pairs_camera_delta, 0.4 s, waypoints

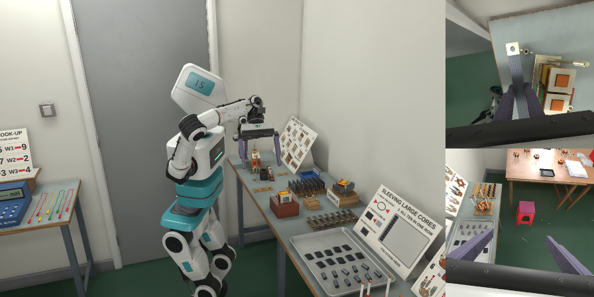R 153 62 1380, 10 95 -30, -99 8 -7, 128. L 141 48 2407, 5 92 38, 97 -13 19, 25. Base. Camera 1060, -5 -92 -38

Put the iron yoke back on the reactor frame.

R: position x=+0 y=+1 z=+0 rotation rx=+0.1 ry=+0.0 rz=+0.0 | L: position x=+69 y=-93 z=-58 rotation rx=+0.5 ry=+11.4 rz=+4.9 grip=-25 | base forward=+0 left=+0 turn_left=+0.0
